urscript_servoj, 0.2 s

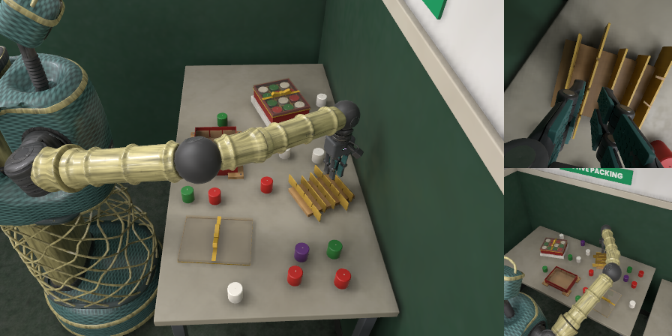R joints 109 15 63 57 -63 -82 -81, 965 -67 105, 0 -1 -100, -89 -46 0, 20. Torso joints 511. Base. Camera 698 -1057 1098, -1 71 -71, 100 2 1
servoj([1.8983, 0.2580, 1.0911, 1.0030, -1.0966, -1.4312, -1.4153])
rq_move(210)
set_torso([0.511])
set_base([0.000, 0.000, 0.0000])

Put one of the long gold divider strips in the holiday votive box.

servoj([1.8895, 0.2559, 1.0857, 1.0028, -1.0997, -1.4116, -1.4203])
set_base([0.000, 0.000, 0.0001])
